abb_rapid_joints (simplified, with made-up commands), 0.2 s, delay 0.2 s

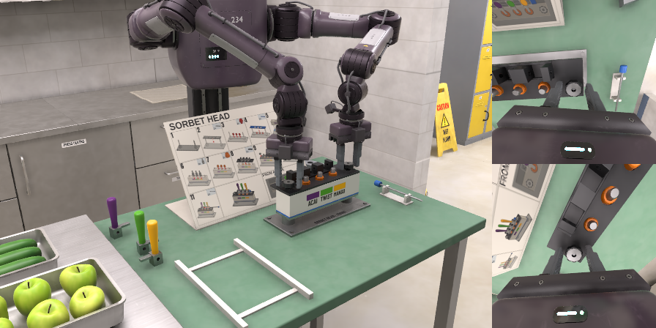R joints 106 -7 -129 81 -52 21 -140, 476 52 124, 0 0 -100, 65 76 0, 43. L joints 85 60 -101 111 -77 -7 146, 421 264 124, 0 0 -100, -10 99 0, 44. Torso joints 853. Base. Camera 1497 -428 604, -88 31 -36, 34 94 -2
T_ROB_R: MoveAbsJ [105.6,-6.9,-128.6,80.6,-51.8,21.2,-140.3], v10, fine, tool0;
T_ROB_R: g_MoveTo 43.5;
T_ROB_L: MoveAbsJ [85.2,59.8,-100.5,110.6,-76.7,-7.5,145.9], v10, fine, tool0;
T_ROB_L: g_MoveTo 43.7;
Set_torso [853.2];
Set_base [0.0,0.0,0.0];

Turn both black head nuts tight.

T_ROB_R: MoveAbsJ [105.6,-7.0,-128.7,80.4,-51.9,21.4,-140.5], v10, fine, tool0;
T_ROB_R: g_MoveTo 16.1;
T_ROB_L: MoveAbsJ [85.2,59.8,-100.6,110.6,-76.8,-7.5,145.8], v10, fine, tool0;
T_ROB_L: g_MoveTo 17.7;
Set_base [0.1,0.1,0.0];
